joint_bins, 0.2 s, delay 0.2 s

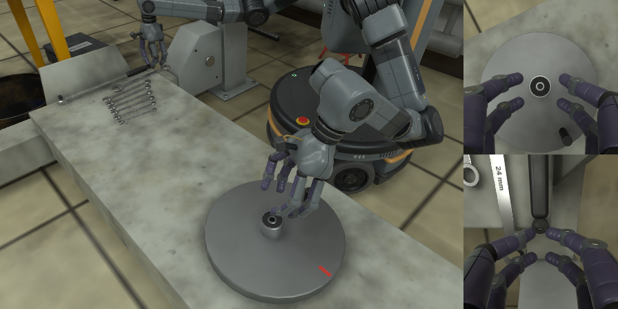R joints 53 7 -27 54 27 -99 61, 798 -209 20, 2 3 -100, 73 -68 0, 14, tips 22 -17 176, 22 17 176, -22 16 176, -22 -16 176. L joints -31 25 65 132 55 -102 83, 315 670 148, 40 11 -91, 26 -96 0, 55, tips 22 37 176, 22 -37 176, -22 -37 176, -22 37 176. Torso joints 84. Camera 397 1176 726, 3 -74 -67, -100 -4 0

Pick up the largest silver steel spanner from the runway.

140 120 124 106 129 136 127 21 128 128 128 128 128 128 128 128 128 128 128 128 128 128 128 128 128 128 128 92 128 128 128 128 128 128 128 128 128 128 128 128 128
